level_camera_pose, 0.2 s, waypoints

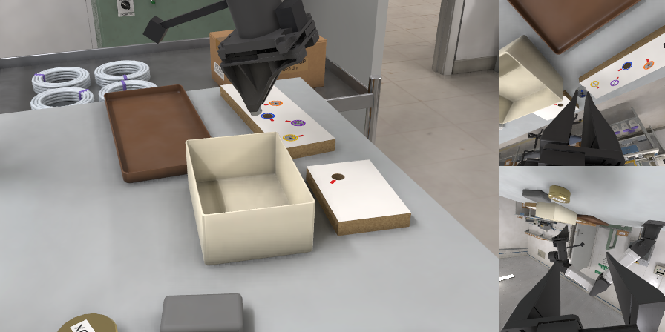R -237 238 257, 34 26 90, -90 37 23, 75. L 2 280 665, 30 95 4, 42 -17 89, 14. Camera 363, -1 49 87, 100 1 0
R441560314534526590410537523075 L501570416530595504542483589014

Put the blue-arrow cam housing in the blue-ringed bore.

L503572426525597508581475554004
